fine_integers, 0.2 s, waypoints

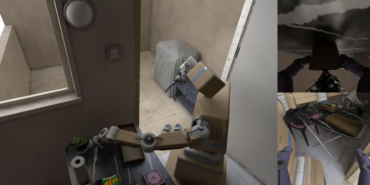R 289 -80 887, 6 88 -47, 99 -13 -10, 126, tips 0 -74 146, 0 74 147. L 743 489 702, 73 18 -66, -24 97 0, 55, tips 0 40 146, 0 -32 146. Camera 122 1077 1742, 29 -74 -60, -93 -38 1
28877,-7988,88696,-16967,-13990,-9103,12610,0,-7437,14612,0,7362,14674,74259,48941,70189,-2798,22779,1283,5535,0,4004,14603,0,-3190,14644

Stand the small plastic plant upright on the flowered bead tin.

28891,-7992,88682,-16965,-14003,-9115,12610,0,-7436,14613,0,7360,14675,73993,48933,72892,-2700,22803,1236,4035,0,2907,14490,0,-1651,14321
